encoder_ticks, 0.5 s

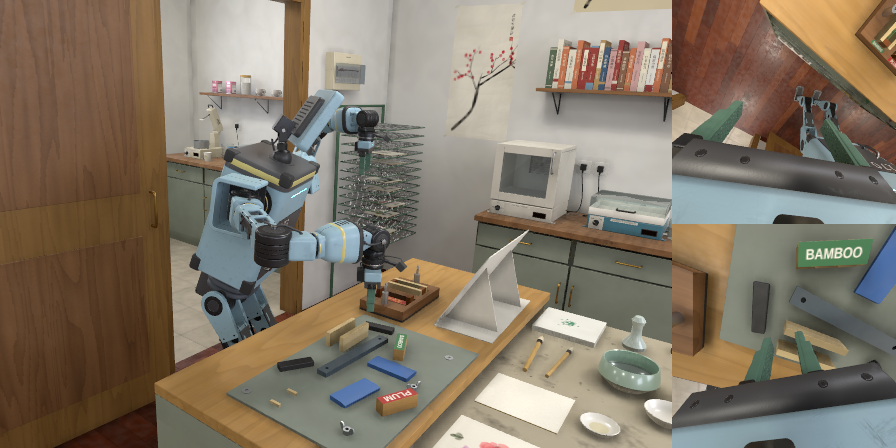R joints 101 58 -85 104 85 -89 34, 479 -315 110, 0 0 -100, 21 -98 0, 31. L joints 28 124 20 117 134 -97 33, 305 373 402, 0 0 -100, 0 -100 0, 110. Torso joints 463. Base. Camera 717 -1746 742, -23 94 -26, 97 25 4
3198,2703,1081,3232,3019,1034,2434,31,2372,3462,2275,3378,3573,940,2428,110,463,0,0,2048

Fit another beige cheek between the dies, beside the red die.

3164,2775,1082,3254,3004,1065,1933,31,2372,3462,2275,3378,3573,940,2428,110,463,0,0,2048
